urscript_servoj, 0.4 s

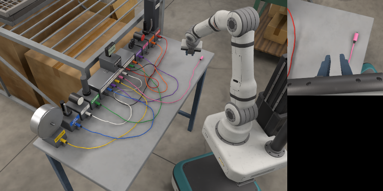R joints 84 17 119 -31 27 60, 66 -516 932, -19 -37 -91, -88 47 0, 22. Torso joints 431. Base. Camera 711 588 1956, -21 -63 -75, -95 31 0
servoj([1.4600, 0.2902, 2.0790, -0.5377, 0.4674, 1.0443])
rq_move(203)
set_torso([0.431])
set_base([0.000, 0.000, 0.0000])

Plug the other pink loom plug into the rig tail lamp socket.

servoj([1.6058, 0.3879, 2.0277, -0.6514, 0.4722, 1.2633])
set_base([0.000, 0.000, 0.0006])
